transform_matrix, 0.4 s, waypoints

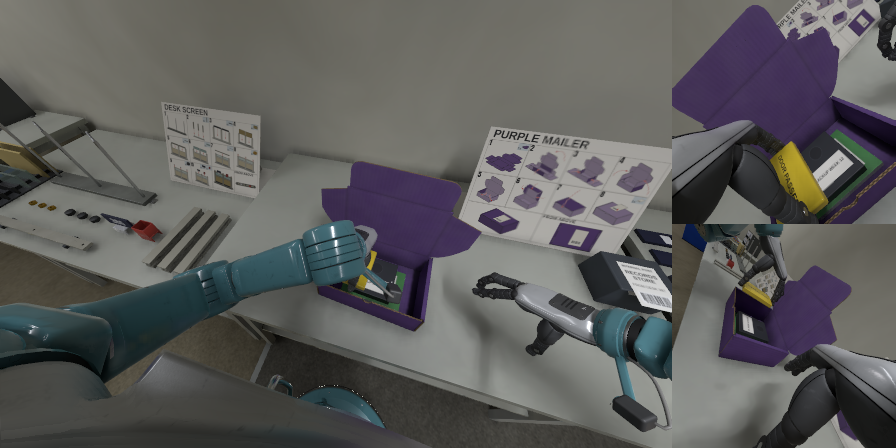R 374 -250 113, 10 10 -99, 70 70 14, 96, tips 15 -16 121, 21 106 124, 4 110 123. L 401 40 131, 2 0 -100, -99 10 -2, 91, tips 15 8 124, 21 -99 126, 4 -97 125. Base. Head 16 50. Camera 150 21 559, 62 18 -77, 28 -96 0
right matrix: -0.707 0.701 0.096 0.374 0.708 0.700 0.097 -0.250 0.001 0.137 -0.991 0.113; gripper: 0.096; thumb: 0.015 -0.016 0.121; index: 0.021 0.106 0.124; middle: 0.004 0.110 0.123
left matrix: -0.104 -0.994 0.022 0.401 -0.995 0.104 -0.001 0.040 -0.002 -0.022 -1.000 0.131; gripper: 0.091; thumb: 0.015 0.008 0.124; index: 0.021 -0.099 0.126; middle: 0.004 -0.097 0.125
base: 0.000 0.000 0.000
head: 0.280 0.872

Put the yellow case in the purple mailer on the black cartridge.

right matrix: -0.707 0.701 0.096 0.374 0.707 0.700 0.098 -0.250 0.001 0.137 -0.991 0.113; index: 0.021 0.110 0.122; middle: 0.004 0.111 0.124
left matrix: -0.099 -0.995 0.021 0.422 -0.995 0.099 -0.006 -0.002 0.004 -0.022 -1.000 0.110; gripper: 0.076; thumb: 0.016 -0.026 0.126; index: 0.020 -0.082 0.129; middle: 0.004 -0.085 0.125
